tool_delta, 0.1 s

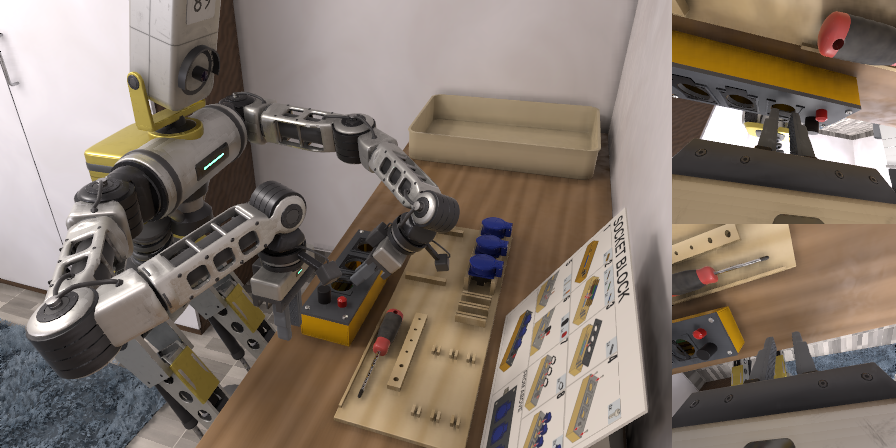R -93 576 663, 0 100 0, -40 0 -92, 24. L 23 618 848, -59 77 25, -39 0 -92, 16. Base. Camera 707, -2 51 86, 100 4 0

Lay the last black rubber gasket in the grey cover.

R500500500 L506500509500498500499 B500500500
